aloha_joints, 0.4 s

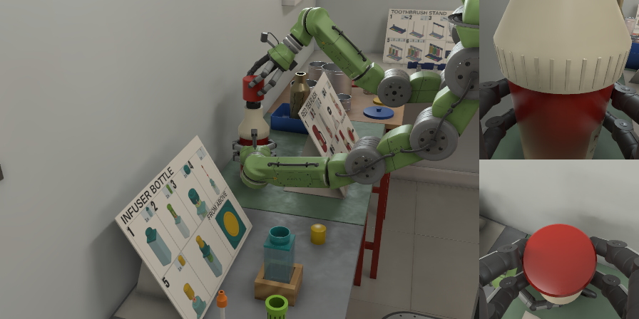R joints -6 4 68 61 51 -111 111, 666 -72 317, 62 32 -71, 46 -89 0, 53, tips 19 -34 146, 18 35 146, -18 35 146, -18 -34 146. L joints -4 20 25 35 105 -75 15, 667 -63 109, 36 -91 -18, -93 -37 0, 84, tips 18 51 147, 18 -49 146, -18 -49 146, -18 50 146. Torso joints 710. Base. Camera 158 1351 815, 33 -83 -45, -93 -36 -2
[-0.063, 0.345, 0.433, 0.619, 1.827, -1.308, 0.254, 0.66, 0.018, 0.051, 0.147, 0.018, -0.049, 0.146, -0.018, -0.049, 0.146, -0.018, 0.050, 0.146, -0.104, 0.076, 1.188, 1.073, 0.891, -1.944, 1.934, 0.42, 0.019, -0.034, 0.146, 0.018, 0.035, 0.146, -0.018, 0.035, 0.146, -0.018, -0.034, 0.146, 0.710, 0.000, 0.000, 0.000]

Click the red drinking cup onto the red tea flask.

[-0.063, 0.347, 0.428, 0.615, 1.834, -1.309, 0.249, 0.55, 0.018, 0.007, 0.138, 0.016, 0.008, 0.125, -0.020, 0.010, 0.126, -0.020, -0.012, 0.126, -0.105, 0.020, 1.130, 1.113, 0.841, -1.844, 1.866, 0.30, 0.018, -0.002, 0.135, 0.018, -0.013, 0.125, -0.018, -0.013, 0.125, -0.018, 0.013, 0.125, 0.710, 0.000, 0.000, 0.000]
